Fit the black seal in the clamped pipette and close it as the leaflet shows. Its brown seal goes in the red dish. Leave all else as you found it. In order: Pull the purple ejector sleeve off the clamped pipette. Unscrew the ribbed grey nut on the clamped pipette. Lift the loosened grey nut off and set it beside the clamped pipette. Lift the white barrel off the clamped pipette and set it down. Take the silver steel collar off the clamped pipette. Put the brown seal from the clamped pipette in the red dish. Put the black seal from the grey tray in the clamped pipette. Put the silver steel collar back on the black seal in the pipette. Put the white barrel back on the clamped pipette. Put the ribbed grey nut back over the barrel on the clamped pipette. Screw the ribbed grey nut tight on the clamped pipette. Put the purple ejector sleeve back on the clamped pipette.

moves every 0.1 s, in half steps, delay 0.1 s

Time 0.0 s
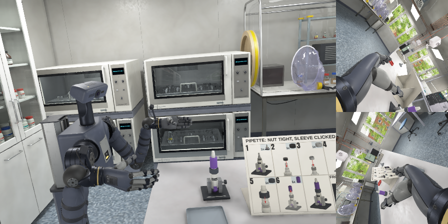C515 R472595439571500570569522431096t515488623i521606624m504606625r487607622l472604602e399668430 L512603581564494424424493436096t515512623i521394624m504394625r487393622l472396602e432678620

hold
R500496500 L500496500
R500486500e500486500 L500486500e500486500
R500474500e499474502 L500474500e497472500
R499462502e499464502 L499464502e497462500
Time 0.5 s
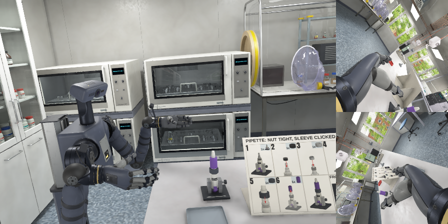C515 R472593439571500570569522431096t515488623i521606624m504606625r487607622l472604602e400667430 L512601581564494424424493436096t515512623i521394624m504394625r487393622l472396602e433677620

R499454502e501454496 L499454502e506456499
R500448500e503450490 L500446500e513452500
R500454500e502454494 L500454500e507456500
R500458500e501460498 L500460500e500460500
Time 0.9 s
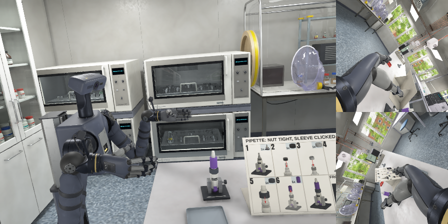C515 R472583439571500570569522431096t515488623i521606624m504606625r487607622l472604602e400657429 L512591581564494424424493436096t515512623i521394624m504394625r487393622l472396602e434668620

R500460500e502460501 L500460500e500460500
R500460500e500460500 L500458500e500460500
R500460500e500460500 L500460500e500460500
R500460500e500460500 L500460500e500460500
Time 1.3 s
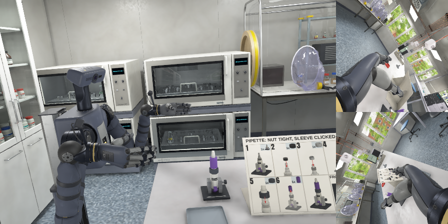C515 R472573439571500570569522431096t515488623i521606624m504606625r487607622l472604602e400646428 L512581581564494424424493436096t515512623i521394624m504394625r487393622l472396602e434656620

R500462500e499462502 L500462500e497462500
R500460500e499462502 L499462502e497462500
R499462502e500462503 L499462502e497462500
R500460500e500462503 L500460500e500460500
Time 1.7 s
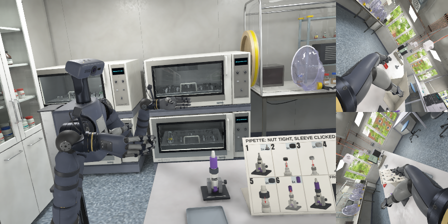C515 R472564439571500570569522431096t515488623i521606624m504606625r487607622l472604602e400637428 L512572581564494424424493436096t515512623i521394624m504394625r487393622l472396602e434648620

R500462500e499462504 L500462500e496462499
R500470500e497468510 L500470500e487466500
R500482500e497482510 L500482500e487478500
hold
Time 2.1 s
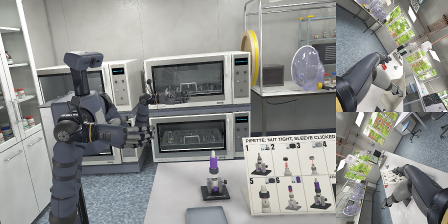C515 R472557439571500570568522431096t515488623i521606624m504606625r487607622l472604602e400631430 L512566581564494424424494436096t515512623i521394624m504394625r487393622l472396602e432640620

hold
R500500500
hold
hold
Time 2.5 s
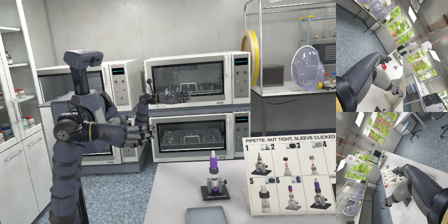C515 R472558439571500570568522431096t515488623i521606624m504606625r487607622l472604602e400631430 L512566581564494424424493436096t515512623i521394624m504394625r487393622l472396602e432640620

B503500502
B513500511
B526500522
B532501527
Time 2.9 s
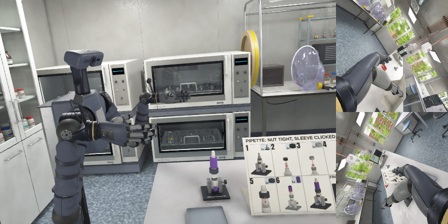C515 R476557441570499572570522432096t515488623i521606624m504606625r487607622l472604602e403631430 L513565584566494425425494434096t515512623i521394624m504394625r487393622l472396602e434640621

R516504505 L514506505 B526501523
R503500502 L503502502 B513500510
hold
L475488493
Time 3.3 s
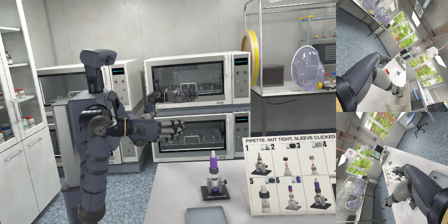C515 R494558448566500575573522436096t515488623i521606624m504606625r487607622l472604602e421631433 L523566592570494429428493431096t515512623i521394624m504394625r487393622l472396602e439640624

hold
hold
hold
R505500504
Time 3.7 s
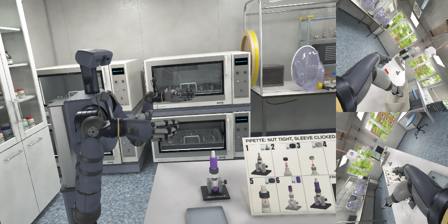C515 R492558447566500575573522436096t515488623i521606624m504606625r487607622l472604602e420631433 L522566591570494429428493431096t515512623i521394624m504394625r487393622l472396602e439640624

hold
hold
hold
L505504496505496506500
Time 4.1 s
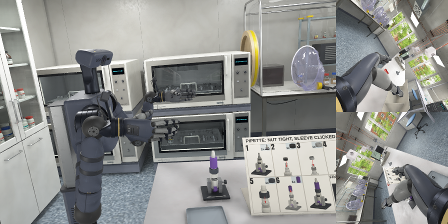C515 R491557447566499575573522436096t515488623i521606624m504606625r487607622l472604602e420631432 L521565591570494429428494431096t515512623i521394624m504394625r487393622l472396602e439640624

L506506489509494514500
L505508481514492521500
L503508477519490525500
L503508477521488529500
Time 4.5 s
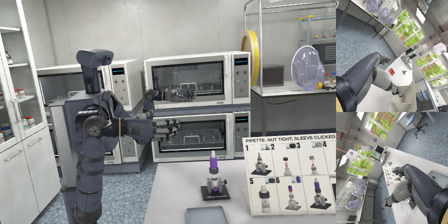C515 R491557447566500575573522436096t515488623i521606624m504606625r487607622l472604602e420631433 L522567589573508433433491426096t515512623i521394624m504394625r487393622l472396602e445637624

L505510476520488530500
L508510476521488529500
L507510478521488529500e561446489
L504506478517490523500e550444503
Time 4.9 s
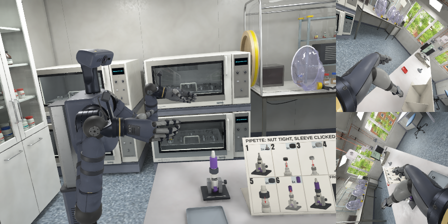C515 R492557447566500575573522436096t515488623i521606624m504606625r487607622l472604602e420631433 L524571583574537444444490418096t515512623i521394624m504394625r487393622l472396602e463624620

L503502480514494518500e542420557
L503502480514496515500e538366622
L504508488514494518500e528320635
L506514489513490525500e522306594
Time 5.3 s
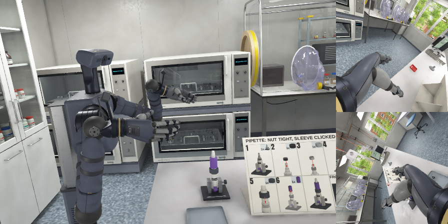C515 R491557447566500575573522436096t515488623i521606624m504606625r487607622l472604602e420631433 L524573579571552454449493414096t515512623i521394624m504394625r487393622l472396602e471597640

L506512482515488529500e521322539
Re501500498 L507510478520488530500e520346497
L508510473521490531500e517370475
L508510476520490530500e514390458
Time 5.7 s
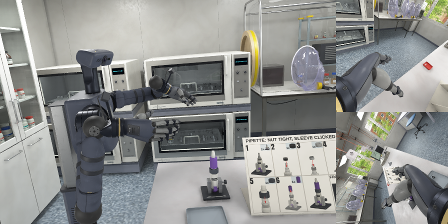C515 R491557447566500575573522436096t515488623i521606624m504606625r487607622l472604602e420631433 L526576576564570467459495409096t515512623i521394624m504394625r487393622l472396602e475570644

L507510480518490526500e512416454
L504508485513492520500e509446462
L503504490508496513500e504466475
L502502494505498506500
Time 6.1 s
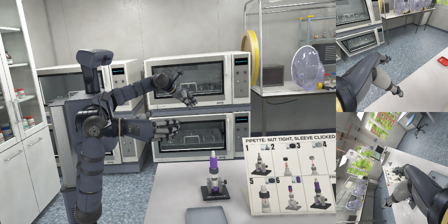C515 R491557447566500575573522436096t515488623i521606624m504606625r487607622l472604602e420631433 L526579572552583481466499406096t515512623i521394624m504394625r487393622l472396602e478549634

hold
hold
hold
hold
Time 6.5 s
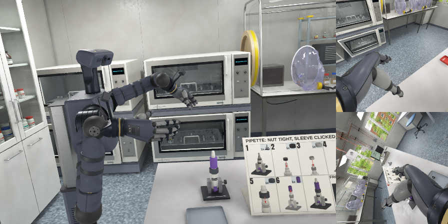C515 R491557447566500575573522436096t515488623i521606624m504606625r487607622l472604602e420631433 L526579572551584482466500406096t515512623i521394624m504394625r487393622l472396602e478549633

R503496500500500497500
R504490501498500493500
R509484502494502491500
R510478503492502487500
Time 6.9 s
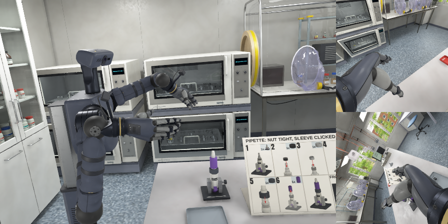C515 R492556447566499575574519435096t515488623i521606624m504606625r487607622l472604602e421631433 L526579571551584482466500406096t515512623i521394624m504394625r487393622l472396602e478549633

R512474504490502483500
R515468504489502482500
R516462502487504478500
R518458503485506474500
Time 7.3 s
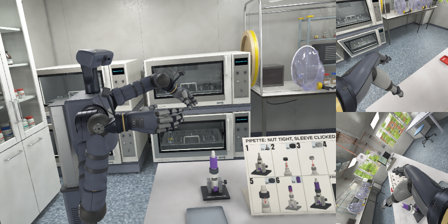C515 R495549448567496574574504433096t515488623i521606624m504606625r487607622l472604602e424630432 L526579572551584482466500406096t515512623i521394624m504394625r487393622l472396602e478549633

R518454503485508471500
R516452505481508468500
R516450505478512466500
R516448502477514465500
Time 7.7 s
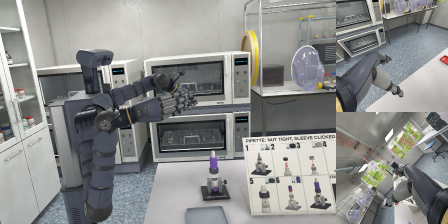C515 R500537448570490570566473430096t515488623i521606624m504606625r487607622l472604602e431628432 L527579572551584482466500406096t515512623i521394624m504394625r487393622l472396602e478549633

R516448499472518464500e518490496
R516450499469522464500e515490494
R516452499468524463500e517492498
R517456500466528462500e516492499
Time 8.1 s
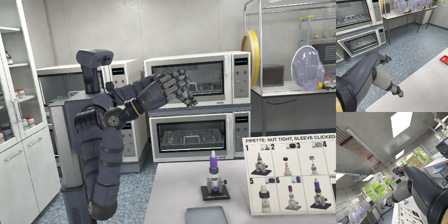C515 R503527448576486563548445431096t515488623i521606624m504606625r487607622l472604602e434626431 L526579571551584482466500406096t515512623i521394624m504394625r487393622l472396602e478549633

R518460503462532461500e514494498
R518466503459536461500e511494498
R518472506456540462500
R518478513452542461500
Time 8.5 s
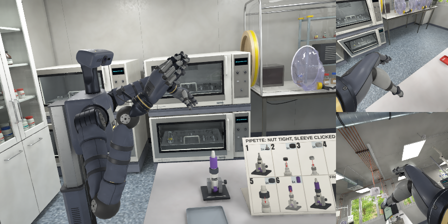C515 R508518448587479545506414449096t515488623i521606624m504606625r487607622l472604602e438624430 L527579572551584482466500406096t515512623i521394624m504394625r487393622l472396602e478549633

R516484522449544461500
R514490531447544460500
R514498541444546458500
R514508551441546455500
